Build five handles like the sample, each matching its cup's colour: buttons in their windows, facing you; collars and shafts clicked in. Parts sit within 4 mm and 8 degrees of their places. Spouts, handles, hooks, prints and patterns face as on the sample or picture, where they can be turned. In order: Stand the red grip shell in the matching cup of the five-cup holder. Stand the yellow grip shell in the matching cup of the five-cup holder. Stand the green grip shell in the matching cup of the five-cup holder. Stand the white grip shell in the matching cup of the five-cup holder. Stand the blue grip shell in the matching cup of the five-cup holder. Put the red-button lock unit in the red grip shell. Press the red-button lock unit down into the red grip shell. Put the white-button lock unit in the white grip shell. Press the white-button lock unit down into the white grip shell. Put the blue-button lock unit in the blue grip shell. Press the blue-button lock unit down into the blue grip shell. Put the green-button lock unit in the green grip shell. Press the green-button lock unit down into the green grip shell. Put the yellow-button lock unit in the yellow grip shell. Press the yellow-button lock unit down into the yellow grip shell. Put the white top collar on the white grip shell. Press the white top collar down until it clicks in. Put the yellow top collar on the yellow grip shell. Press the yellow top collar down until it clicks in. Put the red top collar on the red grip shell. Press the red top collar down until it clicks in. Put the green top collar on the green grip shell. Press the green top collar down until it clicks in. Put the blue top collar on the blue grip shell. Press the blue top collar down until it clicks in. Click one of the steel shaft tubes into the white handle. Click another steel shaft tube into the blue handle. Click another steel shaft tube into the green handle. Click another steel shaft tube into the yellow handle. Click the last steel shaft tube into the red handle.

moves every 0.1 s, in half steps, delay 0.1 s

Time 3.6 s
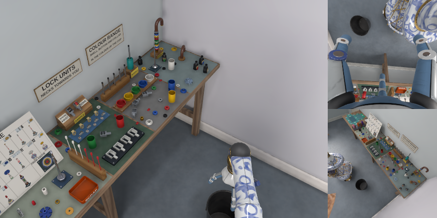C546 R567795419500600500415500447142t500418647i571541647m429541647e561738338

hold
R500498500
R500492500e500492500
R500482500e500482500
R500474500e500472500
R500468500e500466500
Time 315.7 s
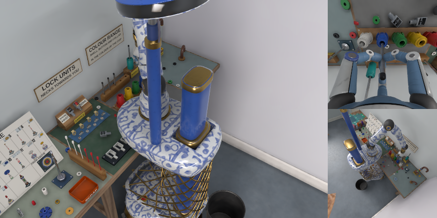C546 R468802630500600500409500459004t500490631i509505632m492505632e473679575

R500510500
R500510500
R502510500
R500510500
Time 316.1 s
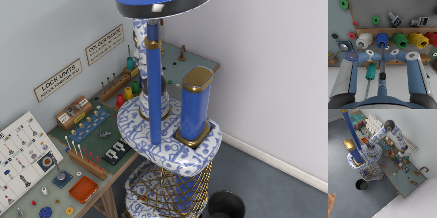C546 R468804630500600500409500459004t500490631i509505632m492505632e473681576

R500510500
R500510500
R500510500
R500510500
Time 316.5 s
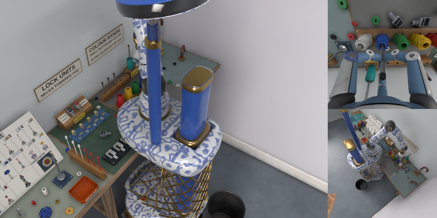C546 R468807630500600500409500459004t500490631i509505632m492505632e473682578

R500510500
R500510500e491506504
R500510500
R500510500
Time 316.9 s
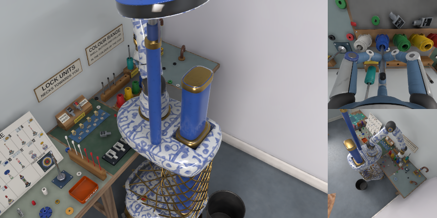C546 R468809630500600500409500459004t500490631i509505632m492505632e472683579

R500510500
R500510500
R500512500
R500514500
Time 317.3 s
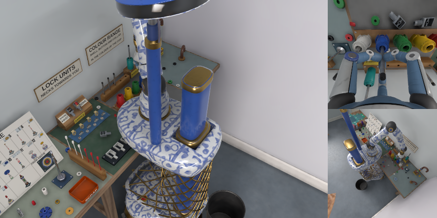C546 R468811630500600500409500459004t500490631i509505631m492505632e471684580

R500520498
R500524498
R500528498
R500528498
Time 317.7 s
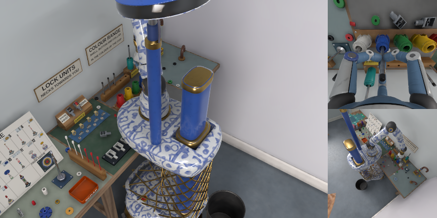C546 R468811630500600501409500459004t500490630i510506630m492505631e471684581

hold
hold
R500516498
R500504498
R500494498
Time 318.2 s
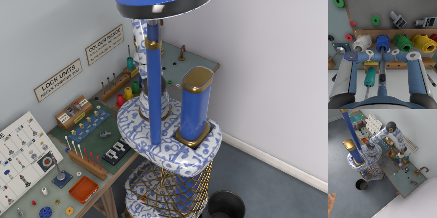C546 R468811630500600500409500459004t500490630i510506630m492505631e471684580

R500486498
hold
R500494500
hold
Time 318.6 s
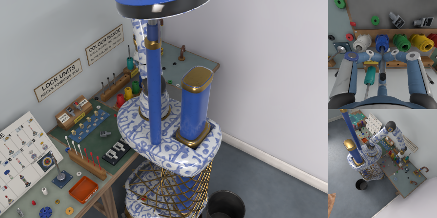C546 R468810629500600500409500459004t500490631i509505631m492505632e472683579

hold
hold
R502500500500506500500
R500502500500512500500
R500508500500510500500
